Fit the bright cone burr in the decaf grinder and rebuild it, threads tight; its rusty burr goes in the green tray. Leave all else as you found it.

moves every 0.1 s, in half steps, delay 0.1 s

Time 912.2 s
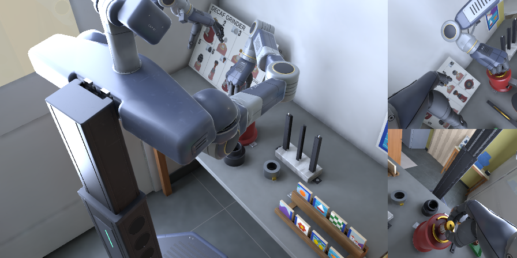C546 R523757532501600500418501443017t514530624i524563626m506560625r490540564l479540558e549698476 L494724570500600500404500473096t515512623i521394624m504394625r487393622l472396602e405716558

R501500496500608500500t502513497r500500497
R501500496500612500500t503514496i499492497m500494497r500500497l501500498e568520400
R501500496502612501500t504516496i499491497m500493497r500500497l500500498
R498500496502610501500t504517495m500492496r500500497l500500498e548506402
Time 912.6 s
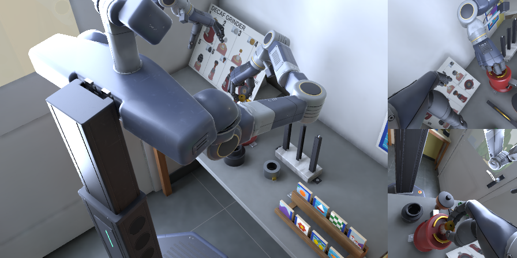C546 R524757532501600499402501522017t513530624i524562625m506560625r490540560l479540555e564702455 L494723570500600500404500473096t515512623i521394624m504394625r487393622l472396602e405716558

R498500496502600501500l500500498
R498500496502588501500r500501498l500501498e527466445
R498500496500580500500
R495500496501572498500e513436484
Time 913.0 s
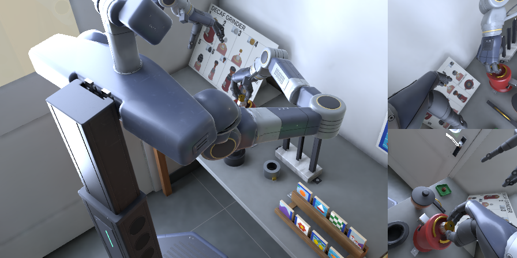C546 R524757532500600499444501583016t513530624i525562625m506560625r491541558l479541552e570696442 L494723570500600500404500473096t515512623i521394624m504394625r487393622l472396602e405716558

R495500496501568498500t505517495r499501499l500501499
R494500495500566500500e500488500
R494500495500568500500e497540500
R495500496502574501500r500501499e491546514
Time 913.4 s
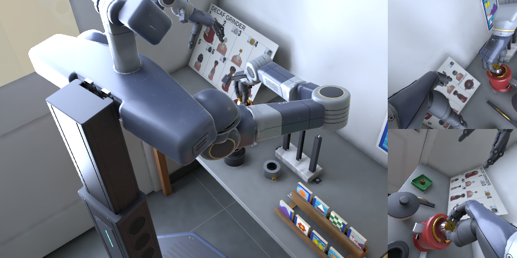C546 R524757532499600499491501600016t513530624i525562625m506561625r490542557l478542552e570692441 L494723570500600500404500473096t515512623i521394624m504394625r487393622l472396602e405716558

R494500498501578498500
R494498498501588498500
R493498499500600500500e464532576
R494498501500608500500
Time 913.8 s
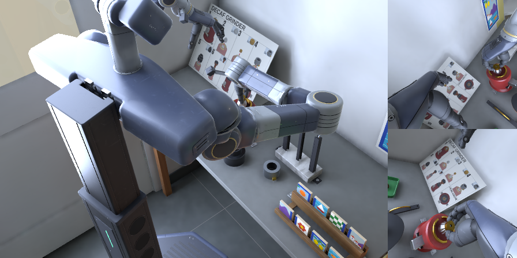C546 R524757532498600500548501588016t513530624i525562625m506561625r490542556l478542551e566700451 L494723570500600500404500473096t515512623i521394624m504394625r487393622l472396602e405716558

R494498501500606497500t505513497i498493498m500493498e443524596
R494498501500572497500t502505499i499497499m500497499
R494498501500530497500t500499500i500501500m500501500
R494498501500496497500t500498500i500502500m500502500
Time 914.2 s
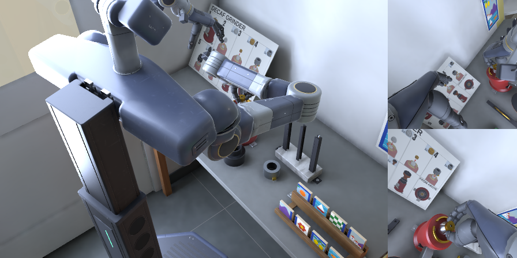C546 R524757532499600500586501551019t513528624i524563625m506563626r490542556l478542551e558703464 L494723570500600500404500473096t515512623i521394624m504394625r487393622l472396602e405716558

R497500500498472499500t501497500i500503500m500503500
R498500499500440500500t501496500i500504500m500503499e533484452
R500500497500410500500t501496500i500505500m500506499r500498503l500499503
R501498496500398500500t501498500r500498506e547470417
